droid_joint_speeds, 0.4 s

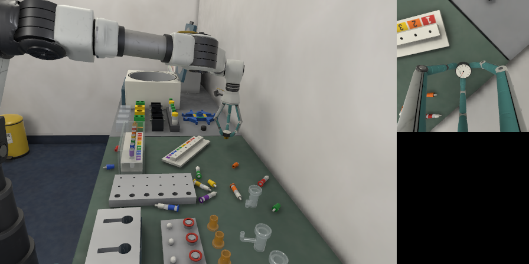R joints 58 82 -71 64 92 -75 60, 395 -792 66, 0 0 -100, 20 -98 0, 35, tips 0 -22 198, 21 13 199, -22 13 199. Torso joints 400. Base. Camera -654 -456 541, 90 -17 -40, -16 -98 8

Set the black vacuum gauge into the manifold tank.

[-0.07, 0.17, 0.06, 0.63, -0.07, 0.00, -1.19, 0.88, 0.000, 0.000, 0.000, 0.000, 0.000, 0.000, 0.001, 0.004, 0.000, 0.000, 0.000, 0.000, 0.000]
